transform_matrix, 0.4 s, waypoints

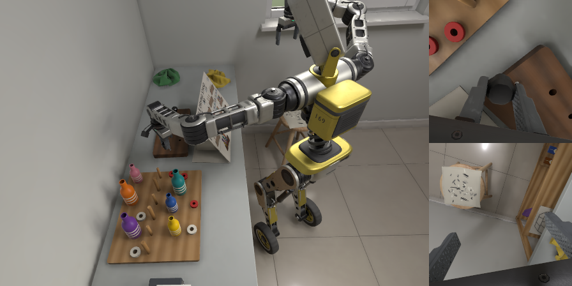R 498 -238 362, 0 0 -100, 0 100 0, 110. L 355 574 129, 0 0 -100, 99 14 0, 32. Base. Camera -506 743 1003, 62 -31 -73, -49 -87 -5
right matrix: -1.000 0.000 0.001 0.498 0.000 1.000 -0.001 -0.238 -0.001 -0.001 -1.000 0.362; gripper: 0.110
left matrix: -0.141 0.990 -0.005 0.355 0.990 0.141 -0.001 0.574 0.000 -0.005 -1.000 0.129; gripper: 0.032
base: 0.000 0.000 0.000

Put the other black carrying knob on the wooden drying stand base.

right matrix: -1.000 0.000 0.000 0.498 0.000 1.000 0.000 -0.238 0.000 0.000 -1.000 0.362
left matrix: -0.274 0.962 0.002 0.402 0.962 0.274 -0.003 0.550 -0.004 0.001 -1.000 0.107; gripper: 0.023
